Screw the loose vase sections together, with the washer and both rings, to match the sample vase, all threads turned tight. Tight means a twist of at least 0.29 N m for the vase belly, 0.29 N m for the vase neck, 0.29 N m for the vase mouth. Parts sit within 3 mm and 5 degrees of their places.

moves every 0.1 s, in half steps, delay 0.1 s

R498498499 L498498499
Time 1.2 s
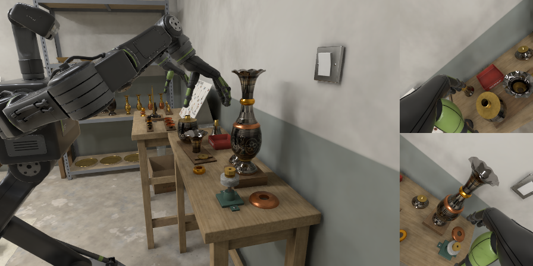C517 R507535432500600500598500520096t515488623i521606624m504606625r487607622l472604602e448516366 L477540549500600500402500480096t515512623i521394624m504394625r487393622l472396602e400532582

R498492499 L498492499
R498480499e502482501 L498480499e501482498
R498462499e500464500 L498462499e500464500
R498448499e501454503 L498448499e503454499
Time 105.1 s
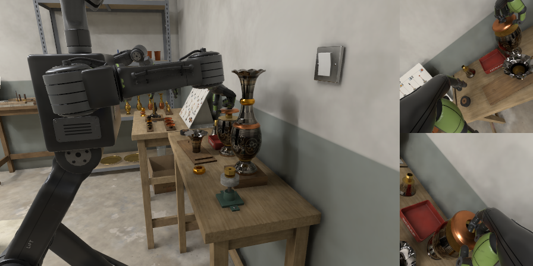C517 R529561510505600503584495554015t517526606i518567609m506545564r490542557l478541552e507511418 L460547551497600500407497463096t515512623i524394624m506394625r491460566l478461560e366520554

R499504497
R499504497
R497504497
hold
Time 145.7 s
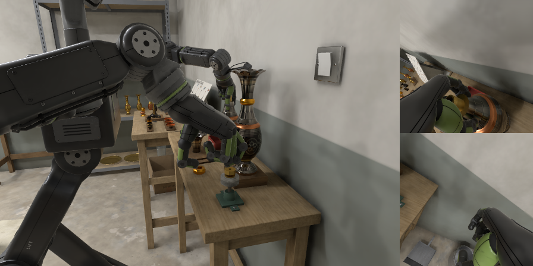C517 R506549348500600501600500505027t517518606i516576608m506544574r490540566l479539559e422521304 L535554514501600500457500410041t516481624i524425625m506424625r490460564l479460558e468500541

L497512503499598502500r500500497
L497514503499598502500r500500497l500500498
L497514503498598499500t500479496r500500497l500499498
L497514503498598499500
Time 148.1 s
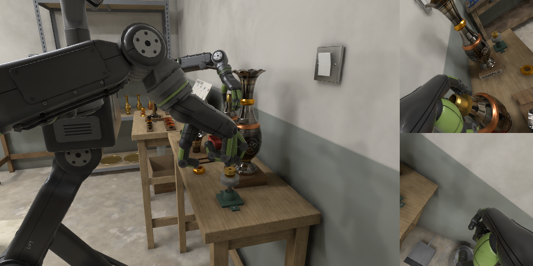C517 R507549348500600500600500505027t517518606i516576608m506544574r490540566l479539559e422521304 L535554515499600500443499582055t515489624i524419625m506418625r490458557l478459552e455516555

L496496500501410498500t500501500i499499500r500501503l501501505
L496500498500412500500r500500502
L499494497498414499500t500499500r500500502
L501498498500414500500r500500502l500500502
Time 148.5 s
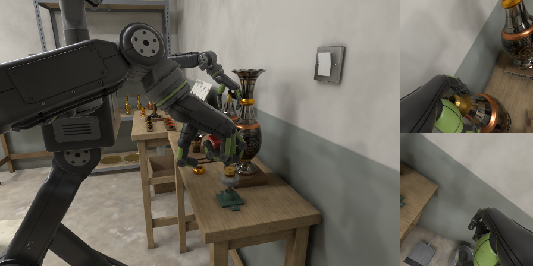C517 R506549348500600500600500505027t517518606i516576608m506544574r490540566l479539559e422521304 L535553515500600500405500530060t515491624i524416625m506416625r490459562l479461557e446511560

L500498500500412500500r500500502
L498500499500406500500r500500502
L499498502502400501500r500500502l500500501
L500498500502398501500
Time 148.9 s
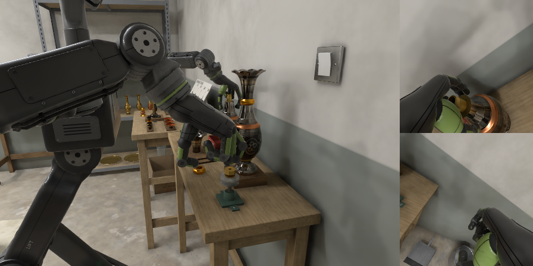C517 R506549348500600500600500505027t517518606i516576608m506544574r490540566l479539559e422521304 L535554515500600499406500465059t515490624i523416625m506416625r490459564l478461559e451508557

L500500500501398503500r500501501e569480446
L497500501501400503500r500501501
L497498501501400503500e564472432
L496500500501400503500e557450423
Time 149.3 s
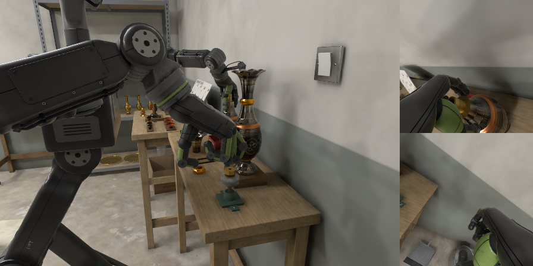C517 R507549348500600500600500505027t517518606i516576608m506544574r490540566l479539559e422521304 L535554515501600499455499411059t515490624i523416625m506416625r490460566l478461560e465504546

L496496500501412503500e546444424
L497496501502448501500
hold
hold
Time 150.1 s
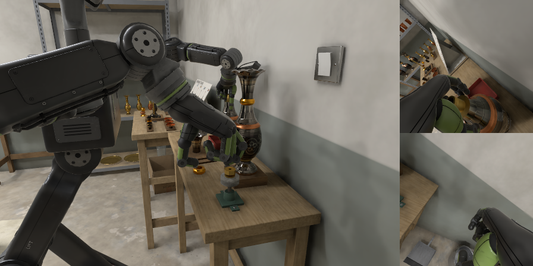C517 R506549348500600500600500505027t517518606i516576608m506544574r490540566l479539559e423522304 L535554515500600500504500400059t515490624i523417625m506416625r490460566l478461560e474496533

L494500499t500488500i500512500
L493502501t500489500i500512500m500512500
L495506502t500501500i500501500m499500500
L497510501498526499500t500492499i500503499m500503499r500500499l501500499
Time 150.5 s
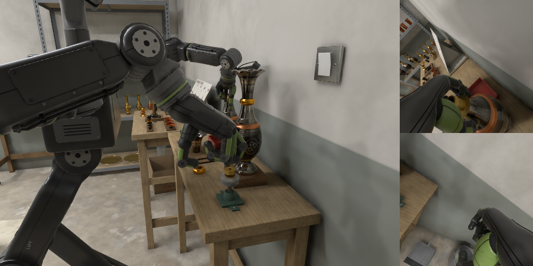C517 R506549348500600500600500505027t517518606i516576608m506544574r490540566l479539559e423522304 L535554514500600500504500400041t515483625i524426626m507426626r490460566l478461560e474496533

L498512499497566501500t501483496i499506498m500506497r500500497l501500497
L497508501500590500500t501478495i499511498m500510497
L496508500500596500500r500500497
L497510501498598499500t501480496r500500497l501500498
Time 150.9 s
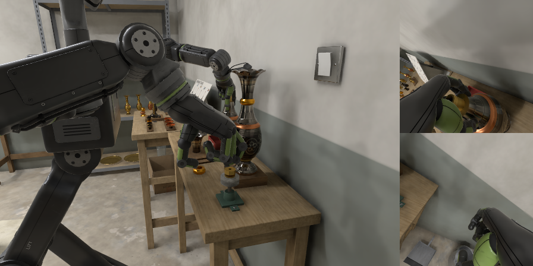C517 R506549348500600500600500505027t517518606i516576608m506544574r490540566l479539559e423522304 L535555514500600500458500409042t516482624i524425625m506424625r490460563l479461557e468496540

L497512501497598501500l501499498
L496514500499596502500r500500497l501499498
L497514501500596500500r500500497l500500498
L497514501497598501500
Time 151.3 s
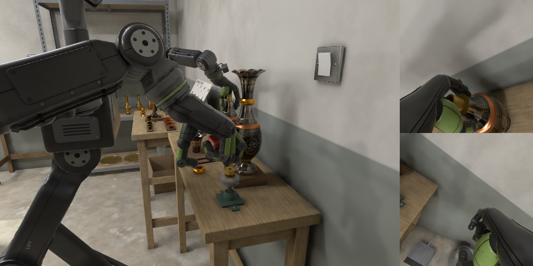C517 R506549348500600500600500505027t517518606i516576608m506544574r490540566l479539559e423522304 L535555514500600500409500459042t515482624i524425625m506424625r490460560l479460555e455500553

L497516501497598501500r500499497l500500498
L497516501498596499500
L497516503500596500500
L498516504499596502500r499499499l500499499
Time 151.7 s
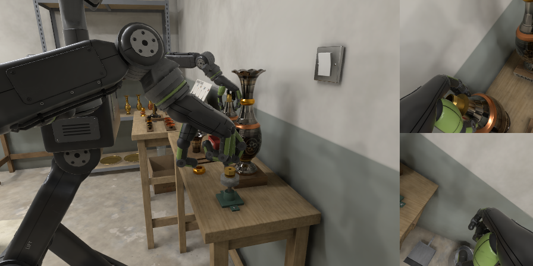C517 R506549348500600500600500505027t517518606i516576608m506544574r490540566l479539559e423522304 L534555514500600500404500528042t515482624i524425625m506424625r491459557l479460552e446506559

L499518502499596502500
L499518502500598500500
L499518502500598500500i498511498r500498499l500499499
L499516502499592502500
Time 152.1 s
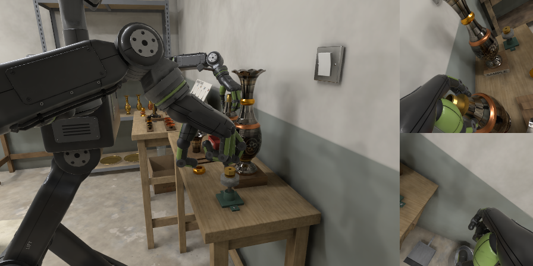C517 R506549348500600500600500505027t517518606i516576608m506544574r490540566l479539559e423522304 L534555514501600500445500584042t515482624i524425625m506425625r490459557l478459552e451512557

L499516502499562502500
L499516502499526502500
hold
hold
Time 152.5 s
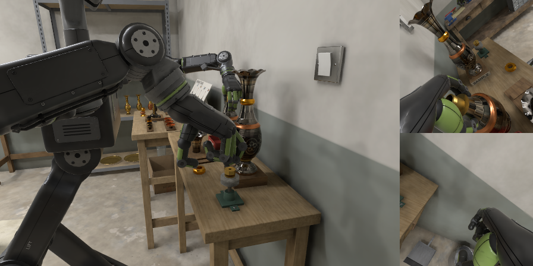C517 R506549348500600500600500505027t517518606i516576608m506544574r490540566l479539559e423522304 L535555514500600500478501598042t516482624i523425625m506425625r490457556l478458551e460515552

L499500502500500500500t500488498i499506499m500505499
Lt500499500i500501500m500501500
L499496502t500502500i500498500m500498500
L497490501500494500500t500504500i500496500m500496500
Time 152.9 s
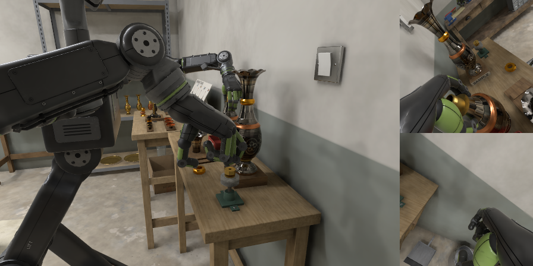C517 R506549348500600500600500505027t517518606i516576608m506544574r490540566l479539559e423522304 L535555514500600500478500598044t516483624i524425625m506425625r490457556l478458551e460515552

L497490501500458500500t500507500i500492500m500492500r500501502l500501501
L497494501500420500500t499507500r500502504l500502504
L497496503500406500500t499504500r500503505l501503504e437478537
L496496500500408500500r500501506l501501505
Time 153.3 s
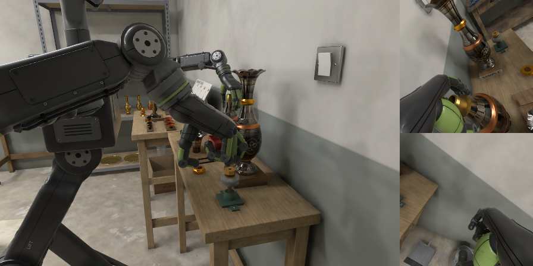C517 R507549348500600500600500505027t517518606i516576608m506544574r490540566l479539559e423522304 L535554514500600500442500582058t515490624i524417625m506417625r490459559l478460553e454514556

L496496498500412500500
L498498499500416500500r500500504l500500503
L500498500500416500500
L498500499500414500500r500500502l500500502
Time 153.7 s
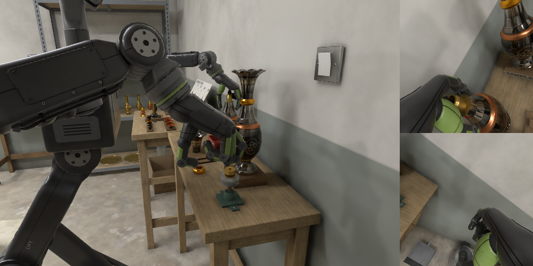C517 R506549348500600500600500505027t517518606i516576608m506544574r490540566l479539559e423522304 L534554515499600500405499531059t515490624i524417625m506417625r490460564l478461558e446508560

L498498499500412500500e524490487
L500498500500408500500r500500501
L500498500500400500500
L500498500502394501500
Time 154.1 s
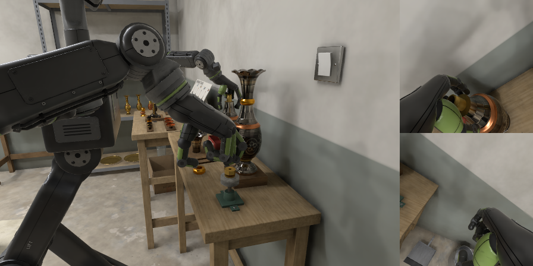C517 R506549348500600500600500505027t517518606i516576608m506544574r490540566l479539559e423522304 L534554514500600499406500466059t515490624i524417625m506417625r490460566l478461559e450505557

L499500502501394503500e574474439
L497500501502426501500
L497496501502468501500
hold
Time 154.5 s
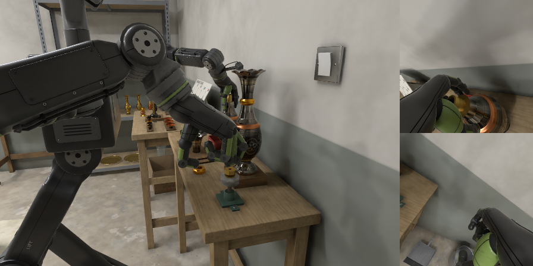C517 R507549348500600500600500505027t517518606i516576608m506544574r490540566l479539559e423522304 L535554514501600500444500417059t515490624i524417625m506417625r490460566l478461559e463501547

hold
hold
hold
L498500499t500491500i500508500m501508500
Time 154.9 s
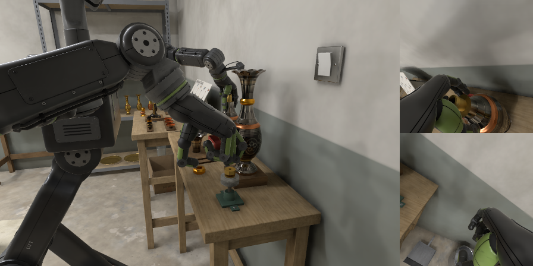C517 R506549348500600500600500505027t517518606i516576608m506544574r490540566l479539559e423522304 L535553514500600500444500417059t515490624i524417625m506417625r490460566l478461559e464501546

Lt500487500i500512500m501511500
L497502501500498500500t500488500i500512500m500512500
L497502501t500490500i500510500m500510500
L496506500t501494499i500503499m500503499
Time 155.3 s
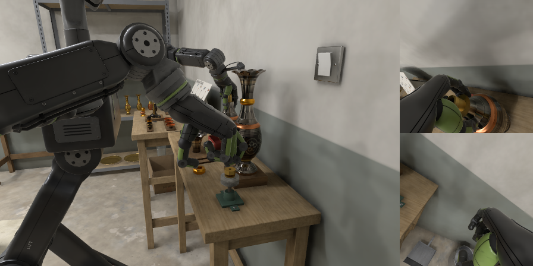C517 R507549348500600500600500505027t517518606i516576608m506544574r490540566l479539559e423522304 L535554514500600500445500416041t515482625i524426626m506425625r490460566l478461559e464501546

L496518498t502479495i499509498m500508497r500500497l501500498
L496528500499512502500t503467490i498514496m499514495
L496528500499548502500t504466489i498517496m499516495r500500497l501500497
L497530501498580504500r500500497
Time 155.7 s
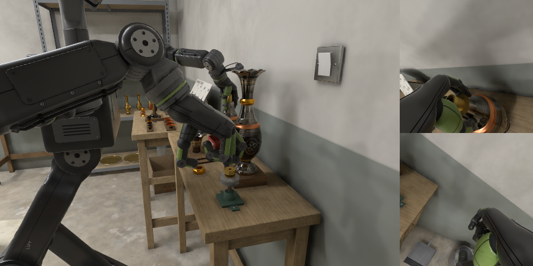C517 R506549348500600500600500505027t517518606i516576608m506544574r490540566l479539559e423522304 L535554514501600500439501421040t514480624i524426625m506424625r490460563l479460557e464502546

L497532503498592504500t504468490r500500497l500500498
L497534503498596504500r500500497l500500498
L497534503498596504500r500500497l500500498
L498536504500584504500
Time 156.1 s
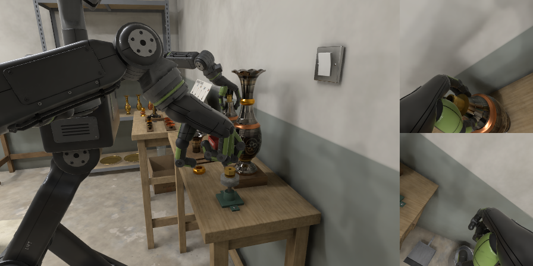C517 R506549348500600500600499505027t517518606i516576608m506544574r490540566l479539559e423522304 L535554514501600500403501476040t514480624i524426625m506424625r490460560l479460555e452506556

L498534504500550504500r500499497l500499498
hold
L499534502498502504500
Lr499499499l500499498
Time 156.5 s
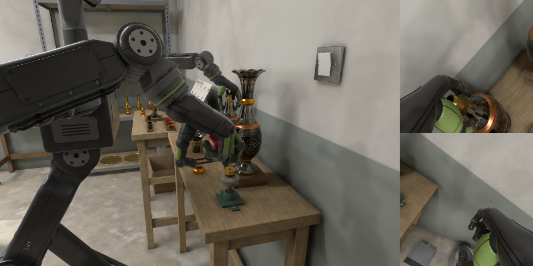C517 R506549348500600500600500505027t517518606i516576608m506544574r490540566l479539559e423522304 L535555514501600500400501506040t515481624i524427625m505425624r490459557l479459552e447509559

hold
L498536504500506504500
L498538505500520504500r500499499
L495540506500536504500
L495542506500548504500
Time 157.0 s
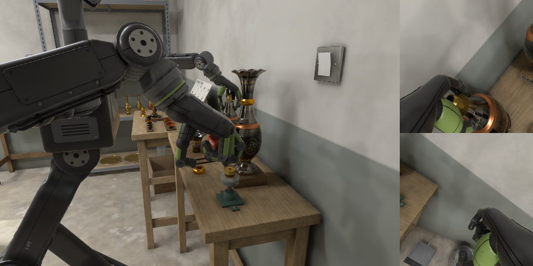C517 R506549348500600500600500505027t517518606i516576608m506544574r490540566l479539559e423522303 L535555514502600500401502511040t516480624i524427625m505425624r490458556l478459551e446509559

L498542505500548504500
L498542505500530504500
hold
hold
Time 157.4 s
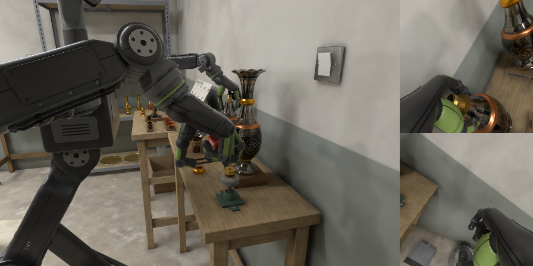C517 R506549348500600500600500505027t517518606i516576608m506544574r490540566l479539559e423522303 L535555514502600500408502539039t521480624i523426625m505426624r490458556l478459551e445511560

hold
L496542505500514504500
L495544506500528504500
L495544506502528505500
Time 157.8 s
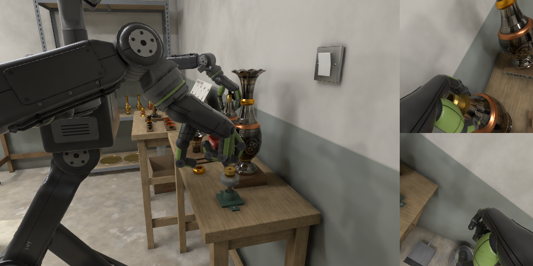C517 R506549348500600500600500505027t517518606i516576608m506544574r490540566l479539559e423522303 L535555515502600499410502544039t522480624i523425625m505426624r490458556l478459551e445512560

hold
hold
hold
L497542507500508504500
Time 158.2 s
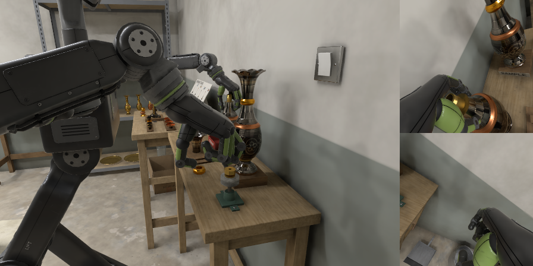C517 R506549348500600501600500505027t517518606i516576608m506544574r490540566l479539559e423522303 L535555514502600500414502552039t523480623i524426625m504426624r490458556l478459551e446513560

L497544507500522504500
L495546506502530505500
L495546506502522505500
hold
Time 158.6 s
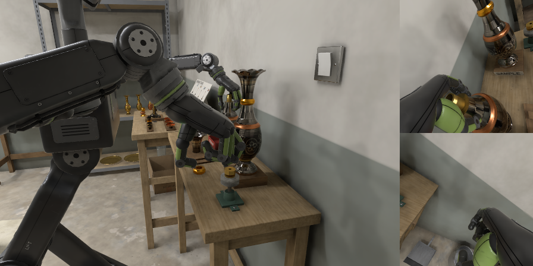C517 R506549348500600500600500505027t517518606i516576608m506544574r490540566l479539559e423522303 L535555514502600499422502562039t526479623i524425625m504426624r490458556l478459551e447514560

hold
hold
L495546506502510505500
L497546507502522505500
L497546507502522505500
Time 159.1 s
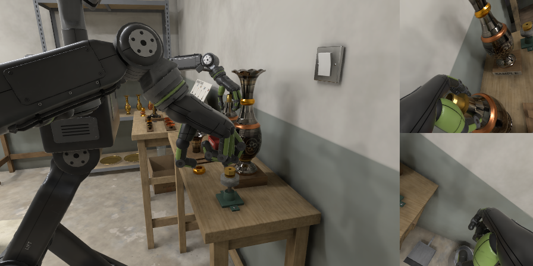C517 R506549348500600500600500505027t517518606i516576608m506544574r490540566l479539559e423522303 L535555514503600499424503565038t527479623i524425625m504426624r490458556l478459551e447514559

hold
hold
L501514507501502503500t497473492i498516496m501514496r500499500
L500520509502502505500t496487498i499507499m501507499
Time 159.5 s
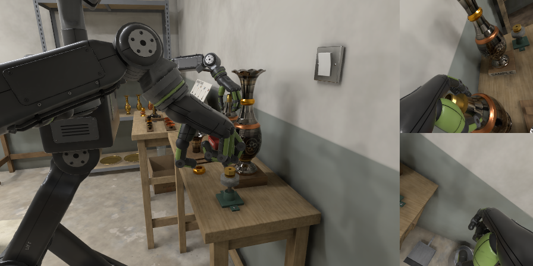C517 R506549348500600501600500505027t517518606i516576608m506544574r490540566l479539559e423522303 L535556514502600499430502571038t527479623i524426625m504425624r490458556l478459551e449515559

L500518509t500501500i500499500m500500499r500501500
L498508508t500503500i500497500m500497500r500501500
L499500506t499505500i500496500m500495500
L500490504502496501500t495513501i499489500m500488501r500501502l500501502
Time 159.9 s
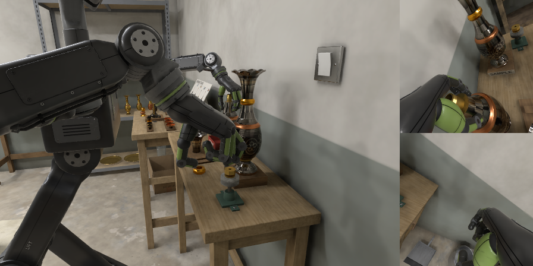C517 R506549348500600500600500505027t517518606i516576608m506544574r490540566l479539559e423522303 L535556515500600499430501571042t528480623i525423625m504423624r490458556l478459551e449515559

L500488504502464501500t490514501i499489500m501487501r500501506l501502505
L497494501502432501500t490509501i499492500m502494501r500501506l500501504
L496498498500416500500t492503500i500499500l500501503
L496496498501414498500t496500500m501502500r500500502l500500502
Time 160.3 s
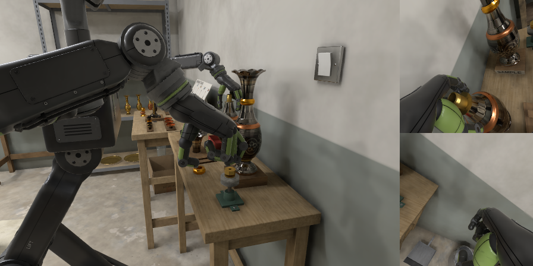C517 R507549349500600500600500505027t517518606i516576608m506544574r490540566l479539559e423522304 L535555516499600501414499552067t520493624i524412625m505411625r490459561l479460555e447513560

L498498499501410498500r500500502
L500498500500404500500t499500500r500500502l501500502
L500498500500420500500r500500502
L500498500501458498500r500500502l500500502
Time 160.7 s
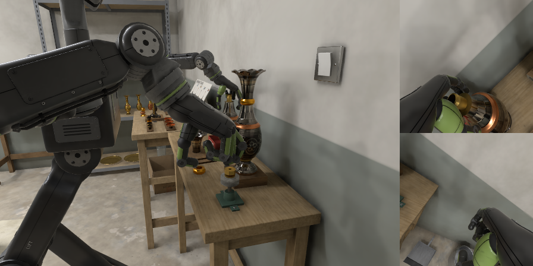C517 R506549348500600500600500505027t517518606i516576608m506544574r490540566l479539559e423522304 L535554515499600500401499487066t516494624i524413625m506413625r490459564l478461557e448509558

L497500501500486500500l500500502
Lt499500500
hold
hold
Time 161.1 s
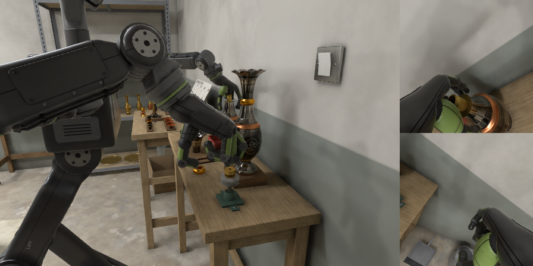C517 R507549348500600500600500505027t517518606i516576608m506544574r490540566l479539559e423522304 L535554515500600500405500468066t516494624i524413625m506413625r490459566l478461559e451508557

L500498496t500497500i500503500m500503500
L501496489t500493500
Lt500497500
L497498497t500492500i500504500m500504499
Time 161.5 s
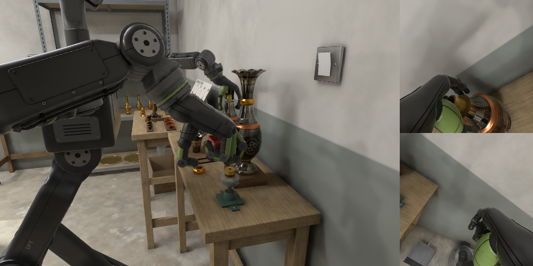C517 R506549348500600500600500505027t517518606i516576608m506544574r490540566l479539559e423522304 L535554514500600500405500469061t515491624i524415625m506415625r490459566l478461559e452508556

Lt500501500i500501500m500501500
hold
Lt500496500i500506500m500505500
Lt500488500i500512500m500512500
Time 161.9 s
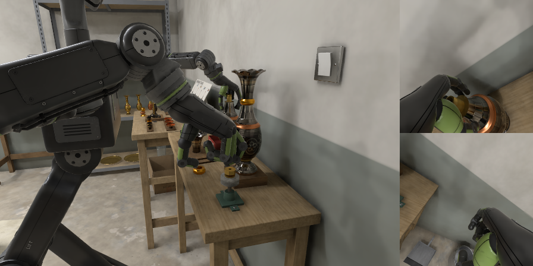C517 R506549348500600500600500505027t517518606i516576608m506544574r490540566l479539559e423522304 L535554514500600500405500469056t515488624i524417625m506417625r490459566l478461559e452508556

L498498504i500512500m500512500
Lt500489500i500511500m500511500
L497502503t501489498i499503499m500504498r500500499l500500499
L497514503t502475494i498508498m500510496r500500497l500500497
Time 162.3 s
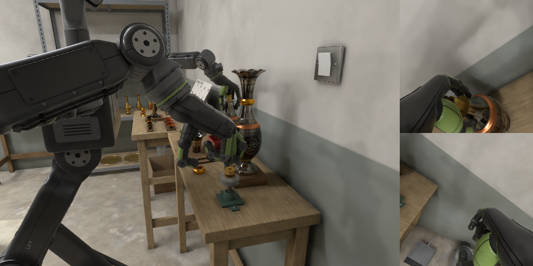C517 R506549348500600500600500505027t517518606i516576608m506544574r490540566l479539559e423522304 L535554514500600500405500469042t515483625i524427626m506425626r490459566l478461559e452508556

L497526503t503464488i498514495m500515493l501500497
L497528503t503466489i498515496r500500497
L498530505r500500497l501499498
Ll501499498
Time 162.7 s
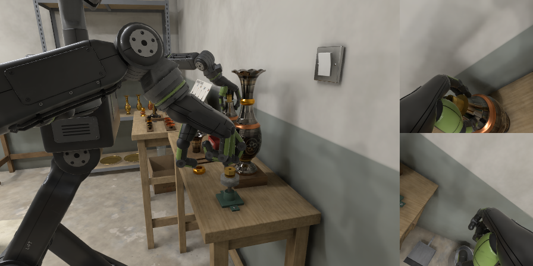C517 R506549348500600500600500505027t517518606i516576608m506544574r490540566l479539559e423522304 L535555514501600500405501469040t515480624i524427625m506424625r490459563l479461556e452509556

Lm500516495r500500497l500500498
Lr500500497l500500498
hold
L498530504500502504500r500499497l500499498
L498534504500516504500
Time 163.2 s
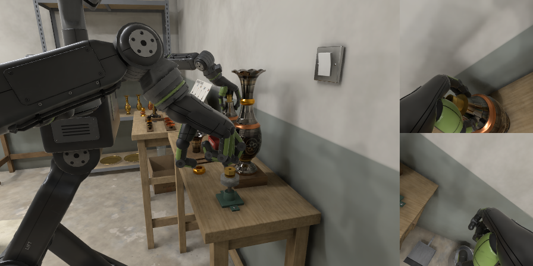C517 R506549348500600500600500505027t517518606i516576608m506544574r490540566l479539559e423522304 L535555514502600500405501469040t515480624i524427625m506424624r490460559l479460553e452509556

L497538503501532503500
L496540505501544503500r499499499l500499499
L498540505500548504500
L498540505500534504500
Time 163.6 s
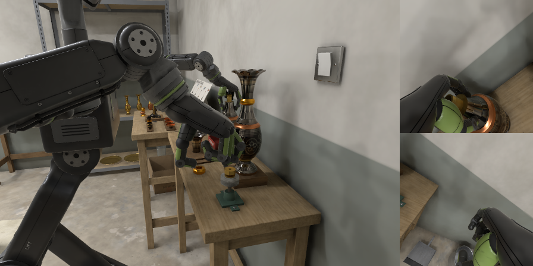C517 R506549348500600500600499505027t517518606i516576608m506544574r490540566l479539559e423522304 L535555514502600500401502488039t519479623i523426625m506424624r490459557l478459552e449511558

hold
hold
L498538504500502504500
hold
L498538505500504504500
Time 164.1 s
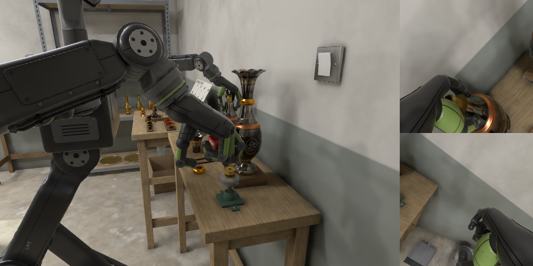C517 R506549348500600500600500505027t517518606i516576608m506544574r490540566l479539559e423522303 L535555514502600500400502502038t523479623i523426625m505424624r490458556l478458551e447511559

L498540505500518504500
L496540505502530505500
L496540509503524503500
hold
